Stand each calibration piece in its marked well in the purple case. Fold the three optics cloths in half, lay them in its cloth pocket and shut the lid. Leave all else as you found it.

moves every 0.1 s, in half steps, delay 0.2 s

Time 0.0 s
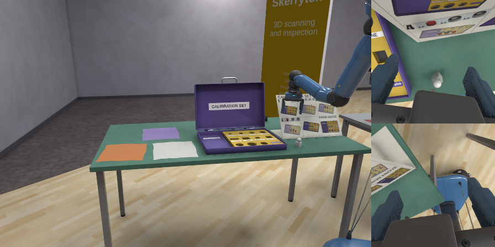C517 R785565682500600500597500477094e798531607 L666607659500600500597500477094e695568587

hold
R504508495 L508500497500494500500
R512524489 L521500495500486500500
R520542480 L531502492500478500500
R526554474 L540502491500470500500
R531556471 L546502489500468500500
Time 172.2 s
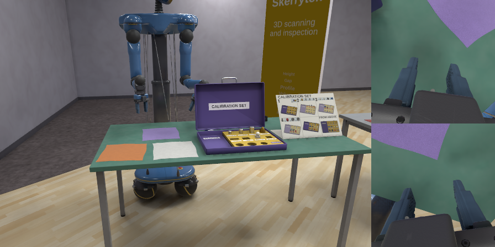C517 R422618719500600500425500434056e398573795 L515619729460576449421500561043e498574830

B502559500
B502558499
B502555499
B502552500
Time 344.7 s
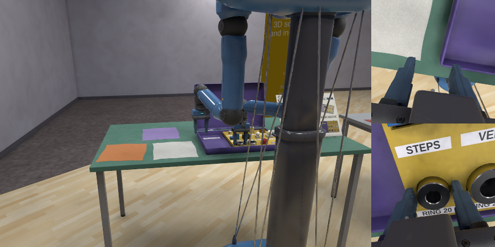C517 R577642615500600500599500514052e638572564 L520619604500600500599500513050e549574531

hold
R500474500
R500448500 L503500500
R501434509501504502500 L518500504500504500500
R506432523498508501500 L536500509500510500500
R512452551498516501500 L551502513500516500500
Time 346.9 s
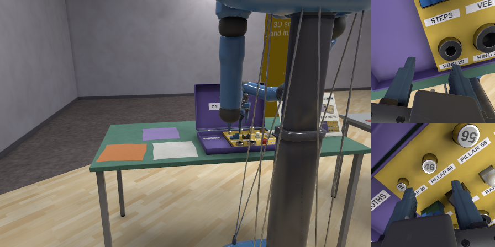C517 R588622661499600500593501464052e629561593 L570622617499600500594501465050e549574541

hold
hold
B500500501
R500500500 B502504508
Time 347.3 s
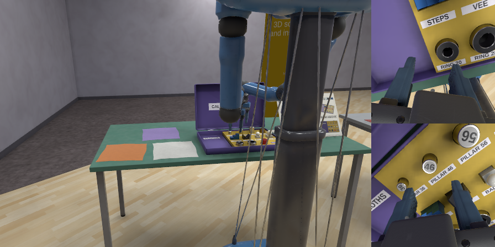C517 R588622661499600500593501464052e629561593 L571622617500600500593500464050e549574541

B506512521
B511521535
B514528547
B516534558
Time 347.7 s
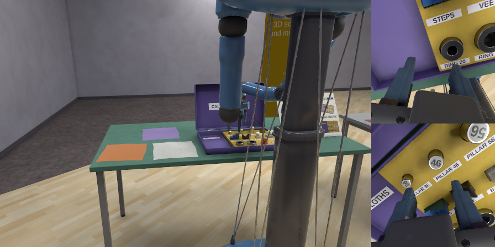C517 R583622661499600500594501467052e625561594 L567622617499600500594501467050e546574540

B518539566
B519541570
B518541570
B517539568
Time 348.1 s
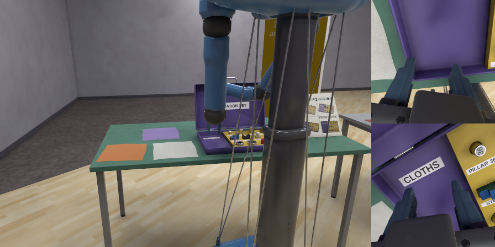C517 R542622660499600500599501483052e597561601 L534622614500600500599500483050e528574534

B516536562
B514531553
B512524542
B508516529
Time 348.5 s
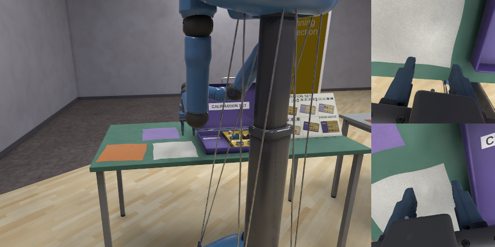C517 R496622649500600500600500504052e562561602 L498622601500600500600500504050e509574523

B504507514
hold
hold
hold
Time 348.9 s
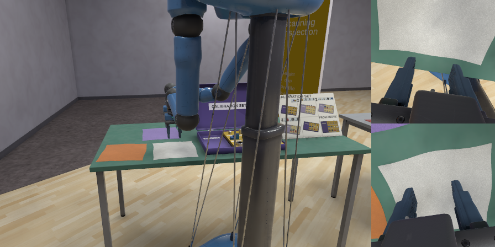C517 R476622640500600500599500513052e547561600 L483622593501600500599499513050e501574516

hold
hold
hold
hold
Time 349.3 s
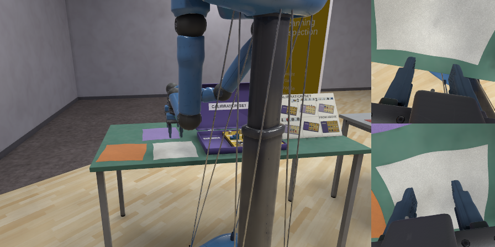C517 R478622641499600500599501513052e547561601 L485622594500600500599500513050e502574516

hold
R503514500 L503514500
R503530500 L502530499
R500542500 L500544497
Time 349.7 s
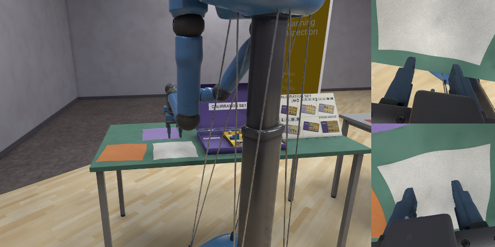C517 R477622641499600500599501513052e547561601 L484622594500600500599500513050e502574516

R500552500 L502552499
R500554500 L502554499
R500554500 L502554499
R502554499 L503554498
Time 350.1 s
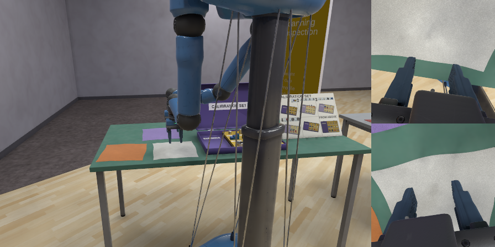C517 R478631641500600500599500513052e547561601 L484631594500600500599500513050e502574516

R504552499 L503552498
R502542499 L502542499
R500528500 L500526500
R500512500 L500512500
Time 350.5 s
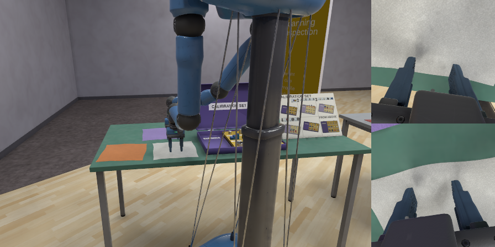C517 R478643641500600500599500513052e544558603 L485644593500600500599500513050e502574516

R500502500
hold
hold
hold
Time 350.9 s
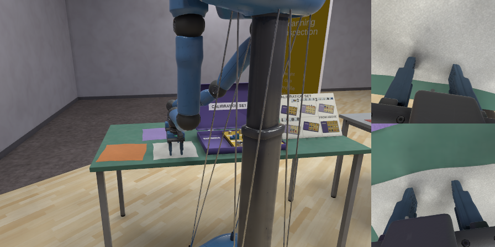C517 R478647641499600500599501513052e542557604 L485647593500600500599500513050e502574516

hold
L498500501
hold
hold
hold
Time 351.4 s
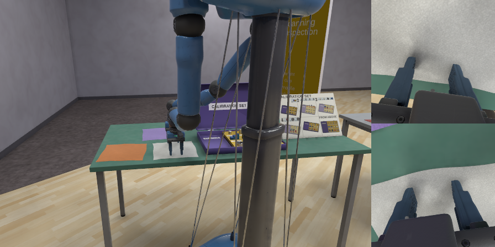C517 R478647641499600500599501513052e542557604 L485647593500600500599500513050e502574516

R500500500 L500502500
R500504500 L500504500
R500506500 L500504500
R500506500 L500504500
R500506500 L500504500
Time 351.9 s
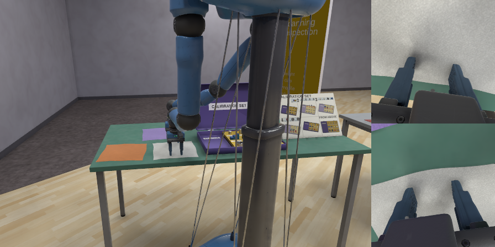C517 R478648641499600500599501513052e542557604 L485648593500600500599500513050e502574516

R500506500 L502504499
R500506500 L502504499
R500506500500500500497 L500504500
L498504501
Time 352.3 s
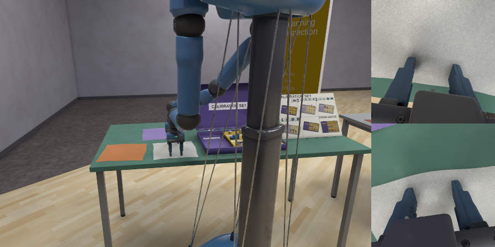C517 R478649641499600500599501513052e541556604 L485649593500600500599500513050e502574517

L498506501
hold
R500506500500500500496
hold
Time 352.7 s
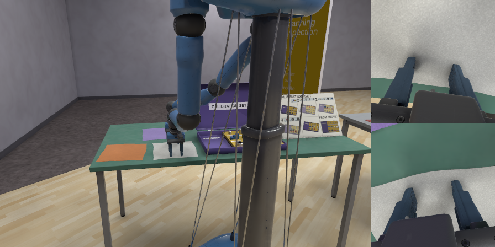C517 R478649641500600500599500513051e540555605 L485649593500600500599500513050e502574517

hold
hold
hold
R500506500498500501493 L500506500500500500490
L500506500500500500490
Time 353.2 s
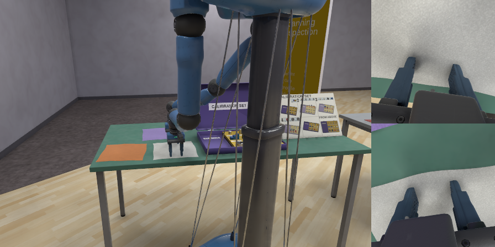C517 R478649641500600501599500513048e540556605 L485649593500600500599500513050e502574517

L498506501500500500490
hold
hold
L500504500
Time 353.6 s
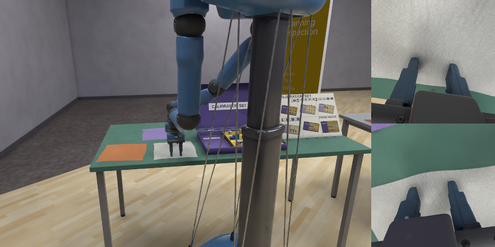C517 R478649641500600500599500513042e540556605 L485649593500600500599500513041e501574517

R500506500500500500495 L500504500500500500496
hold
L499506498
hold
R500508500498500501494 L499506498500500500494
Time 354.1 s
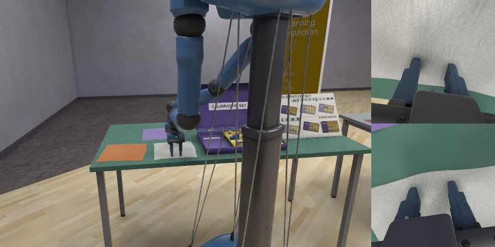C517 R478649641500600501599500513038e540556604 L485649593500600500599500513038e501574517

hold
R499506498
hold
R499506498500498500494 L499506498500500500494
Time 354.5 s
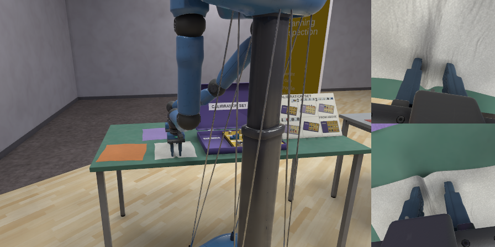C517 R478649641500600500599500513032e540556605 L485649593500600500599500513033e502574517

hold
hold
hold
R500506500497500500495 L499504498500500500494
hold
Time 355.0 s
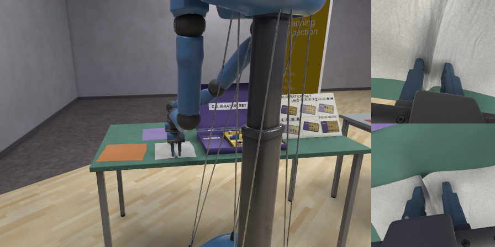C517 R478649641500600501599500514027e541556604 L485649593500600500599500513028e502574517

R500508500500500500500 L497506500
hold
R502506499500500500494 L499506498498500501495
hold
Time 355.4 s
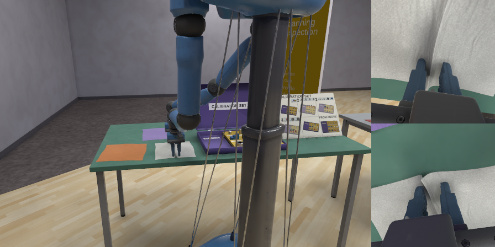C517 R478649641500600500599500514023e540555605 L485649593500600500599500513022e502574517

L497506500500500500500
hold
R500506500498500501494 L497506500500500500494
hold
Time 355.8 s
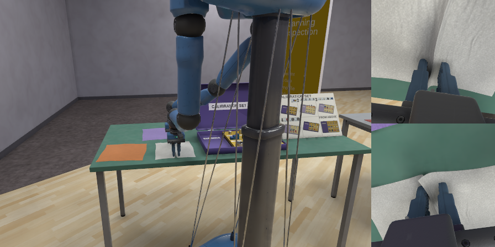C517 R478649641500600500599500514018e540556604 L485649593500600500599500513018e501574517

hold
hold
R500508500499500498496 L500506500501500502496
R500506500
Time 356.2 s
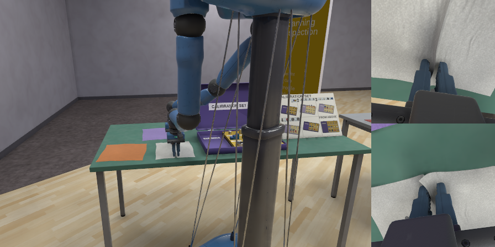C517 R478649641499600500599501514012e541556605 L485649593500600500599500514013e501574517

R500506500500500500500
hold
R502506499500500500495 L499504498
hold
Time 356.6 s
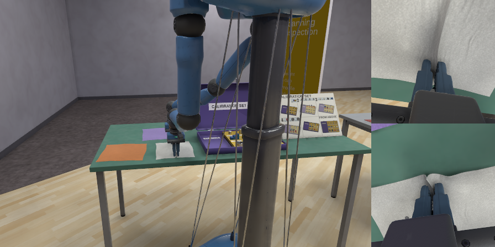C517 R478649641500600500599500514007e540555605 L485649593500600500599500514009e502574517

L500506500500500500495
hold
hold
hold
L500504500
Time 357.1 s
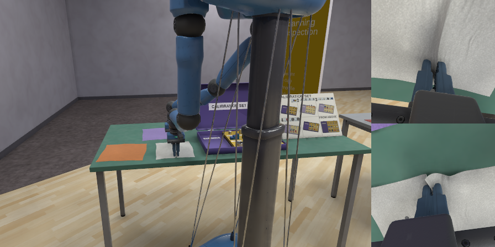C517 R478649641500600500599500514002e540556605 L485649593500600500599500513008e502574517

R503508500
hold
R503506500 L500506500
hold
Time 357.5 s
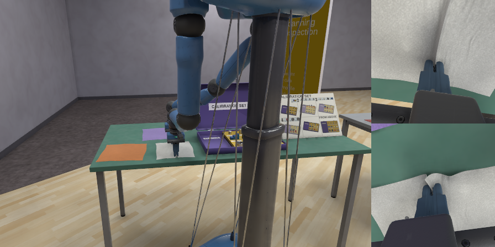C517 R478649641500600500599500514002e540556605 L484649593499600500599501513002e502574517

hold
R502496499 L502496499
R503484500 L502484499
R501470502 L500472500499500498490
R502464499 L500464500
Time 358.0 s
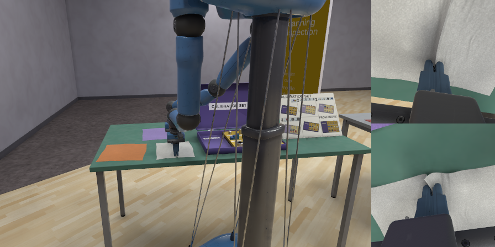C517 R478648641500600500599500514002e541556604 L485648593500600500599500513002e502574517

R500462500 L501462502
R500464503499502498500 L500462503
R499464508 L497464507
R498464511 L498464511
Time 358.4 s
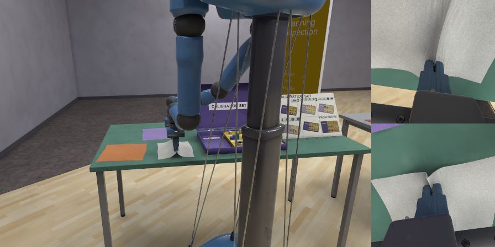C517 R478640641500600500599500514002e544559602 L485641594500600500599500514002e502574516

R499466513 L498466514
R498466514 L498466514
R496466515 L499466516
R497466517 L497466517
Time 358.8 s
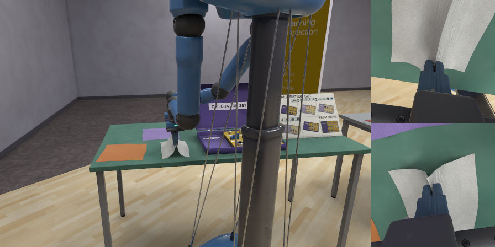C517 R478633644500600500599500513002e545559603 L484633596500600500599500513002e501574518

R498466518 L497466517
R498466518 L497466517
R499468516 L497470517
R498472514 L499472516
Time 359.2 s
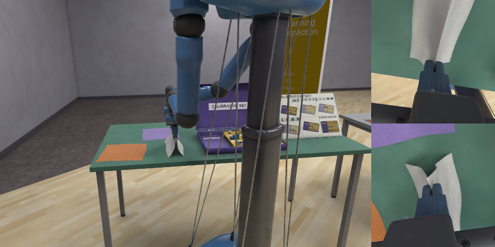C517 R477625647500600500599500513002e544558605 L484625600500600500599500513002e501574522

R498478511 L499476513
R499482508 L499482508
R501490504 L500492503
hold
